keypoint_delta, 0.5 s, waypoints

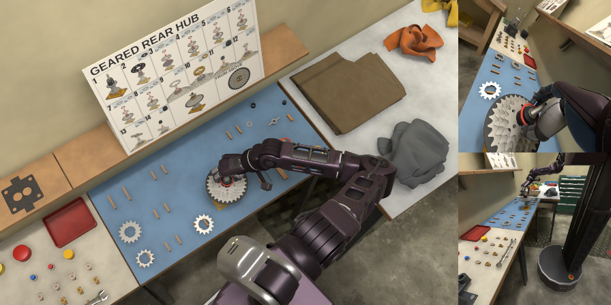R -14 1323 495, -13 99 2, -99 -13 0, 37, tips 12 13 104, 20 63 105, 5 63 105, -8 35 51, -18 33 47. Base. Camera 2256, -1 92 40, 100 1 0

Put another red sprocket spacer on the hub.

R499506499486497502516502502t500505499i500497500m500498499r500500500l500500500 B500500500
